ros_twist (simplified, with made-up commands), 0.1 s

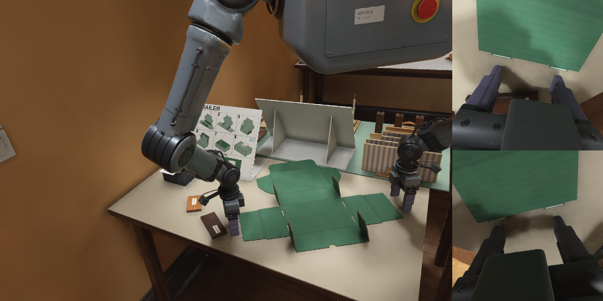R 211 -289 799, 0 0 -100, 100 -8 0, 73. L 222 300 799, 0 0 -100, -100 -3 0, 73. Base. Camera -652 327 1565, 88 -4 -48, -10 -99 -11

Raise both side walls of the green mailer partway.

right_twist: {linear: {x: 0.002, y: 0.011, z: -0.021}, angular: {x: 0.00, y: 0.00, z: 0.00}}
right_gripper: {position: 0.073}
left_twist: {linear: {x: 0.002, y: -0.008, z: -0.017}, angular: {x: 0.00, y: 0.01, z: 0.04}}
left_gripper: {position: 0.073}
cmd_vel: {linear: {x: 0.000, y: 0.000}, angular: {z: 0.00}}
